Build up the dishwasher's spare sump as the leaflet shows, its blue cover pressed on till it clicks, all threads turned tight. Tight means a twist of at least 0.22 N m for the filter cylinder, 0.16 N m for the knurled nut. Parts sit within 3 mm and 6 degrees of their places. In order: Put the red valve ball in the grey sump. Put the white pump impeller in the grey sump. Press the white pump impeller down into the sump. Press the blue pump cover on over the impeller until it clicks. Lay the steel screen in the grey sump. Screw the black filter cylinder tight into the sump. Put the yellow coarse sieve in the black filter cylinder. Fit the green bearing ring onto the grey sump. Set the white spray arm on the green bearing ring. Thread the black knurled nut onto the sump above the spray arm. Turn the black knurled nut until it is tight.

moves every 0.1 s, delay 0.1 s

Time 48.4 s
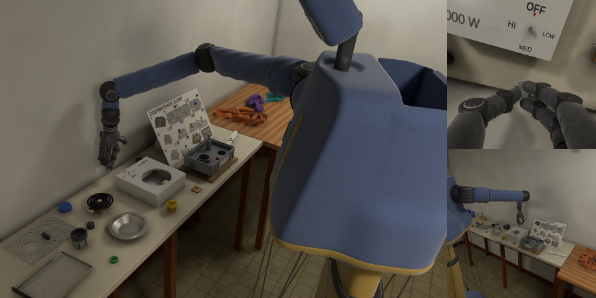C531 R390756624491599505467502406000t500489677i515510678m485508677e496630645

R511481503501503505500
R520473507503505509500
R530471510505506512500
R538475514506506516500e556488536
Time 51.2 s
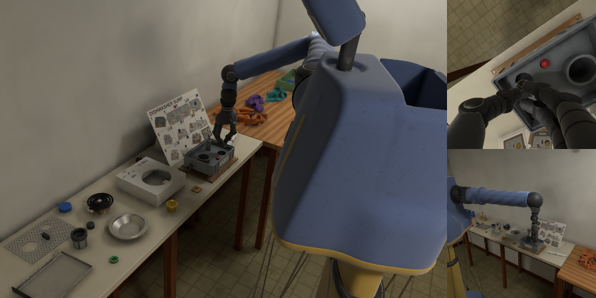C531 R520748679499600507409502459000t500489677i515510678m485508677e617612673

R501498498
hold
hold
hold
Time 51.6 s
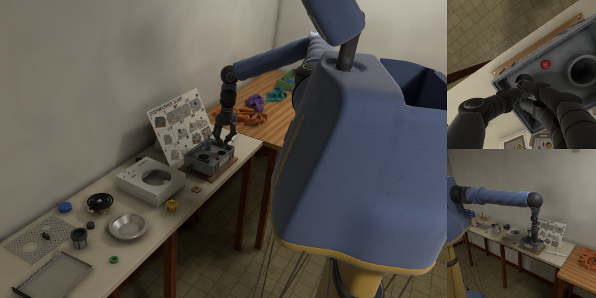C531 R520749679500600507409503459000t500489677i515510678m485508677e617612673

R499499499
hold
hold
R501499499499500501500
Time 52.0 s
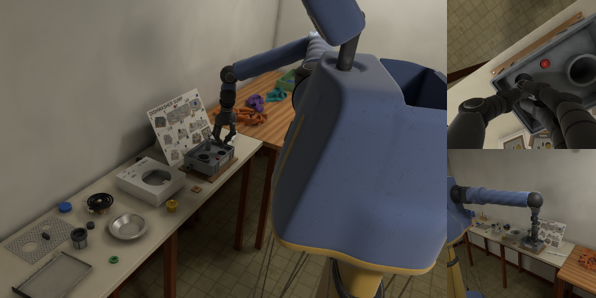C531 R520749679500600507409503459000t500489677i515510678m485508677e616612673

R501505500498500502500
R501513501497500502500
R500517501
R500518500499500501500
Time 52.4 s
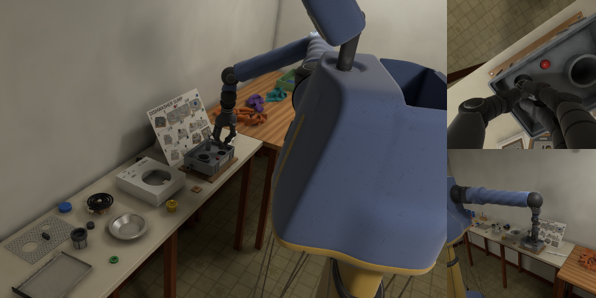C531 R520752679498600504409500459000t500489677i515510678m485508677e616612673

R501517498
R501513499
R501507499
hold
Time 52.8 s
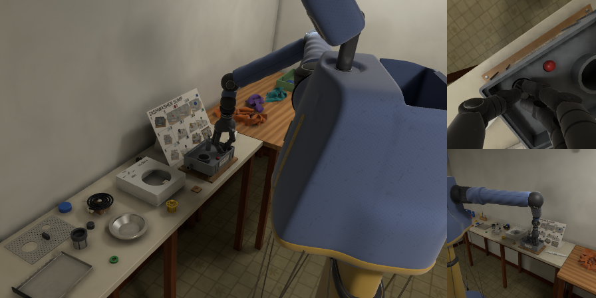C531 R519760680497600503409499459000t500489677i515509678m485508677e612612674

hold
hold
Rt500504498i500498499m500499500
Rt500499499i500503500m500505501
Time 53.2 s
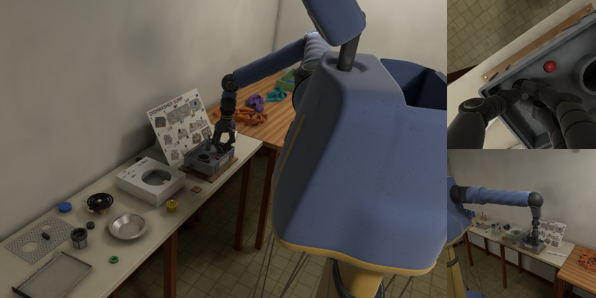C531 R520760680497600503409499459000t500489676i515509678m485507677e612612674

Rt500493500i500508501m500510501
Rt500491501i500509501m500511501
Rt500491501i500510501m500510501
R501498498t500494501i500508501
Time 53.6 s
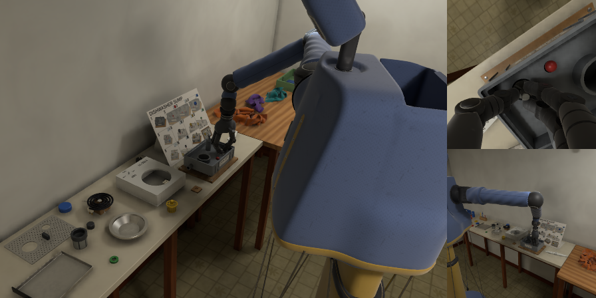C531 R520761680497600503409499459008t500484676i515514678m485515678e612613674

Rt500498500i500507501m500502500
hold
R501494499
R501486499t500501500
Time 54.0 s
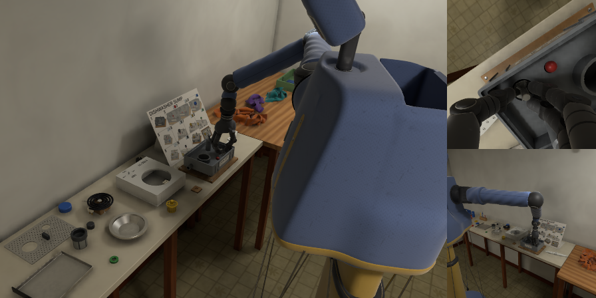C531 R520760680497600503409499459019t500479677i515520678m485519678e612612674

R497482496499500499500i500499500
R489486493498500498500i500497500
R485492491498500497500
R484497491
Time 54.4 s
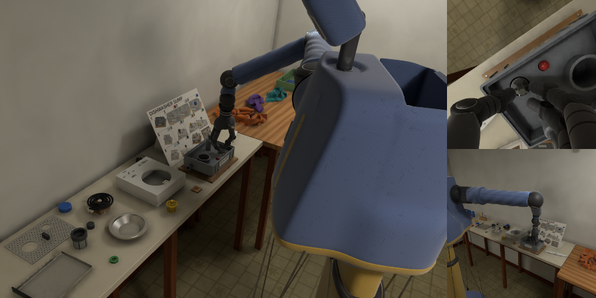C531 R518755678498600501409499459018t500480677i515521678m485519678e612612674

R489501493
R497504496
R502505498
R504506499
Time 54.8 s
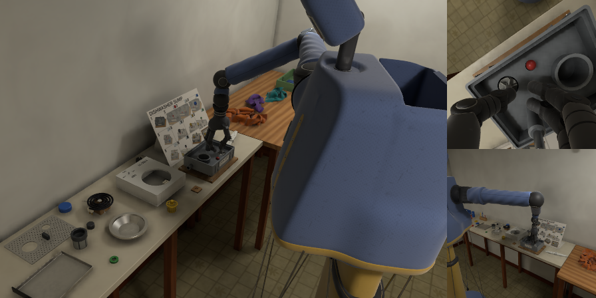C531 R512755676500600500409500459017t500480677i515519678m485520678e606613675

R504508500t500497501
R503510501t500495502
R503512501t500492503
R504513501t500489505
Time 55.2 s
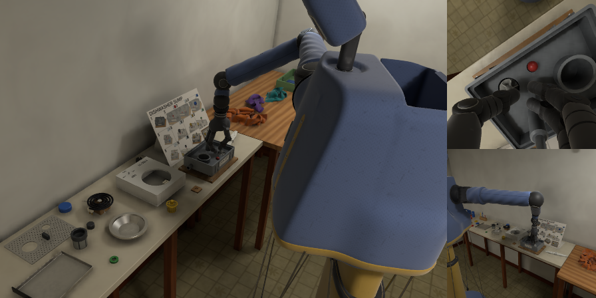C531 R513757676500600501409501459010t500487673i515519678m485520678e605613676

R505512501t500486506
R506511501t500483507
R506511501t500482507
R508511501t500479507
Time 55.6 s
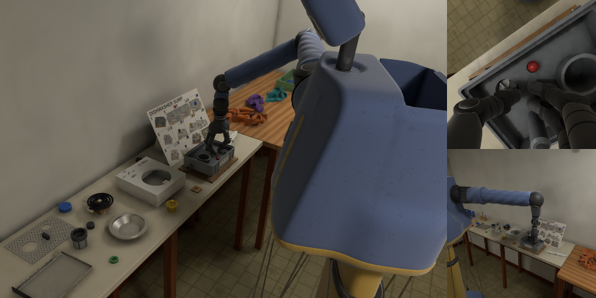C531 R513761676500600501409500459008t500489673i515519678m485520678e604614676

R509511501t500477508
R510511502t500475508m500500501
R509506502t500473508
R508499501t500472508i500502501
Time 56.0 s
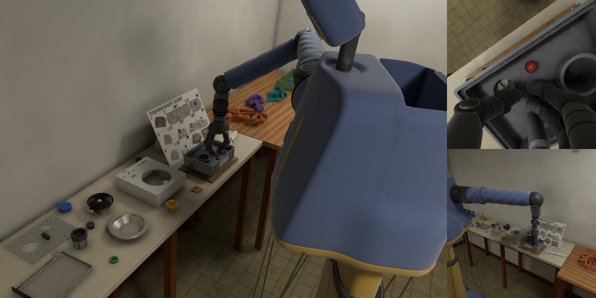C531 R512761676500600501409500459007t500489673i515518677m485519677e603614676

R507489500t500470508
R506479500t500469507
R505475499500500500500t500471506e512499497
R503477498t500482503
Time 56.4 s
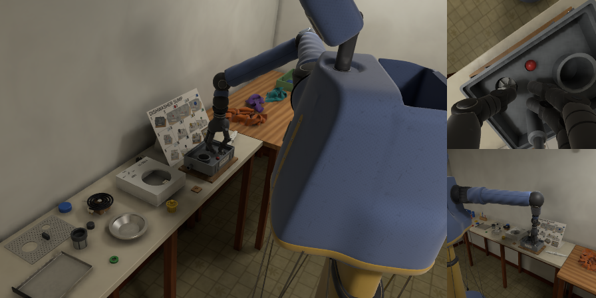C531 R512758676500600500409500459016t500480677i515519678m485519678e606613676

R498482497t500512497
Rt500520496
R499498498t500519496
hold
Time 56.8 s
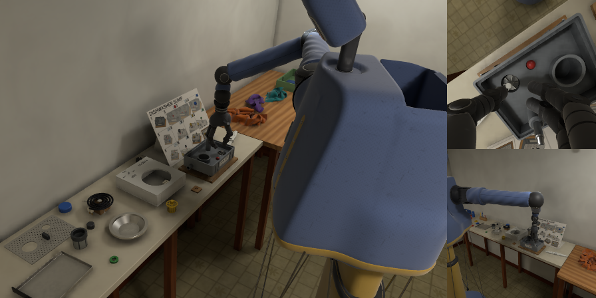C531 R513750676500600500409500459032t500465680i515519678m485519679e609613675

hold
hold
R502498499
R502498499
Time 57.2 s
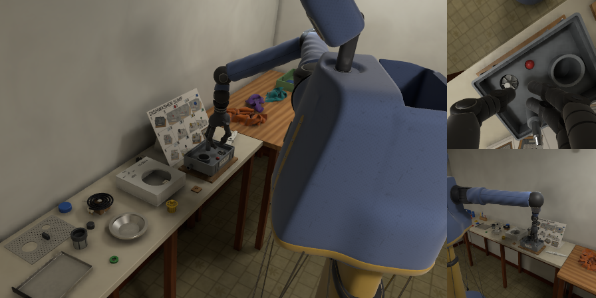C531 R513751676500600500409500459018t500479677i515519678m485519679e609613675

R502498499
hold
hold
R501504499
